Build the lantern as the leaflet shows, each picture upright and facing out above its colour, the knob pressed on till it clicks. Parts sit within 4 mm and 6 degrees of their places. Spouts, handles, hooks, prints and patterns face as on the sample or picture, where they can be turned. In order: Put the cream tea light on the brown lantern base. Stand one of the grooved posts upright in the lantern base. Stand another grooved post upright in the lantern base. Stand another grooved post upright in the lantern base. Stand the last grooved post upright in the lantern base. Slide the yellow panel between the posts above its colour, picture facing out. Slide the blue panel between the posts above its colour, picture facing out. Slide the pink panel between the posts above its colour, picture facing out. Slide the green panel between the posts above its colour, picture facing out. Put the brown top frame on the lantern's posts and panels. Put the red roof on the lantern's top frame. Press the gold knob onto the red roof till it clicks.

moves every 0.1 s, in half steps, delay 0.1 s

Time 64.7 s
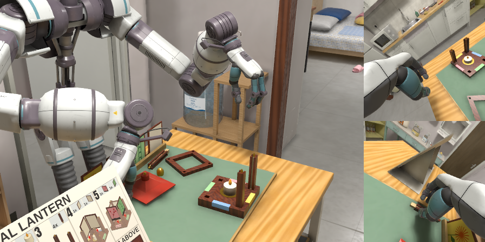C524 R454665482496600494450493414026t522535653i533581654m509581655e357597498 L549622568500600500420500560026t521465653i534419655m509419655e512640671

R500520500
R502530500
R500536500
R500528500
R500516500
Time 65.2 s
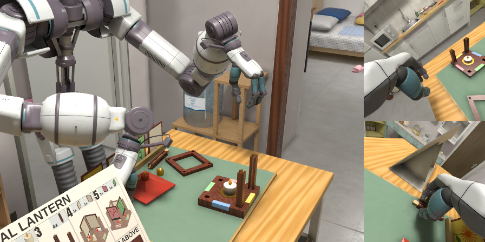C524 R454671482496600494450493413026t522535653i533581654m509581655e358599499 L549622568500600500420500560026t521465653i534419655m509419655e512640671

hold
hold
Ri500499500m500498500
Rt499503500i500496500m500495500
Rm500495500
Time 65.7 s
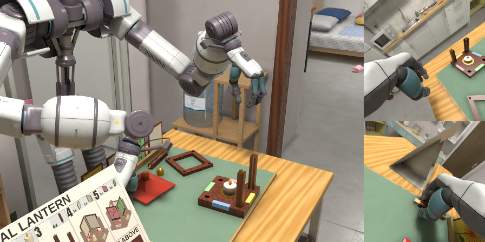C524 R454673482496600494450493414025t522535653i533581654m509581655e358600499 L549622569500600500420500560026t521465653i534419655m509419655e512640671

Rt499504500i500495500m500495500
Rt500504500i500495500m500495500
Rt500505500i500495500m500495500
Rt500505500i500495500m500494500
Rt500501500i500495500m500500499
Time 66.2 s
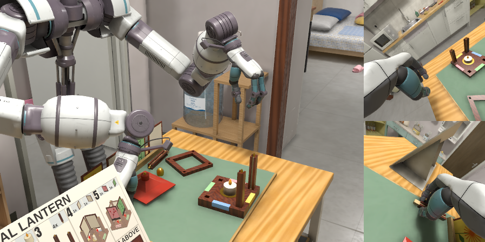C524 R454672482496600494450493413016t522537654i533574655m509574655e358600499 L549622569500600500420500560026t521465653i534419655m509419655e512640671

Rt500509498i500497499m500496498
Rt502523493i498492497m499490495
Rt503536486i497486494m499484493
Rt504538484i497484493m498483492
Rt504538484i497482492m498482491
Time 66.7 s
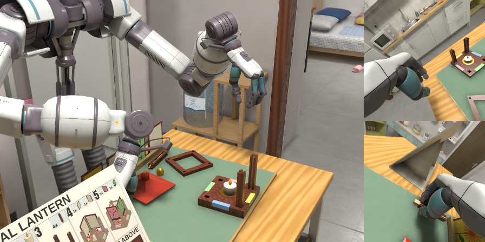C524 R454673482496600494450493413012t522539653i533572655m509572654e358600499 L549622569500600500420500560026t521465653i534419655m509419655e512640671

hold
hold
hold
R500496500 L498496500502504498500
R500488500 L498492498501508494500t500502500i500498500m500498500
